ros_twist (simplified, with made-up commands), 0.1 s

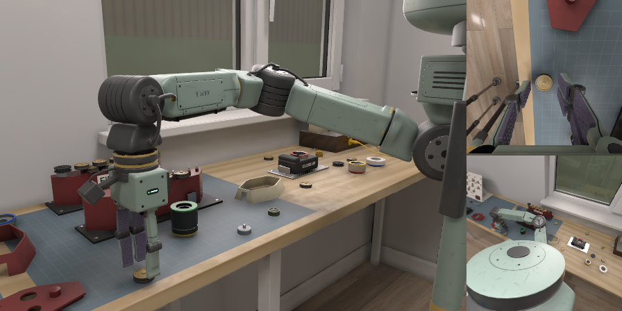R 340 571 814, 0 0 -100, 98 21 0, 46. Base. Camera -202 725 1113, 84 -49 -24, -51 -86 0

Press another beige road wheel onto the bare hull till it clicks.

twist: {linear: {x: -0.001, y: 0.001, z: -0.045}, angular: {x: 0.00, y: 0.00, z: 0.00}}
gripper: {position: 0.046}
cmd_vel: {linear: {x: 0.000, y: 0.000}, angular: {z: 0.00}}
